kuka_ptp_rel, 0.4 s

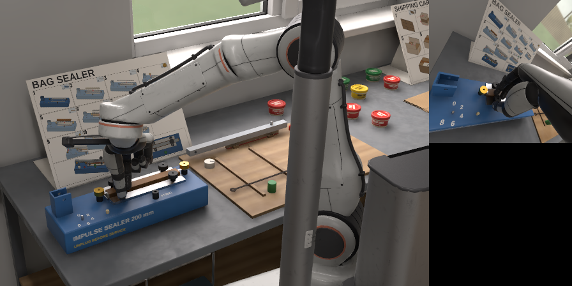R joints -46 4 119 -67 59 82, 506 276 101, 6 -4 -100, 94 -34 7, 16, tips 22 48 178, 34 85 179, 9 84 179, -14 57 94, -30 55 85. Torso joints 388. Base. Camera -729 631 887, 80 -39 -47, -43 -90 1

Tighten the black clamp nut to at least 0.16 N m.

PTP_REL {A1 -0.01, A2 -0.06, A3 0.13, A4 0.07, A5 -0.26, A6 0.21}
GRIP(0.3)
SET_thumb({thumb_x 2.5, thumb_y 31.4, thumb_z -11.7})
SET_index({index_x -2.6, index_y -16.6, index_z -5.3})
SET_middle({middle_x -1.0, middle_y -13.5, middle_z -7.0})
SET_ring({ring_x 0.4, ring_y 0.5, ring_z -5.1})
SET_little({little_x 1.2, little_y 1.8, little_z -6.0})
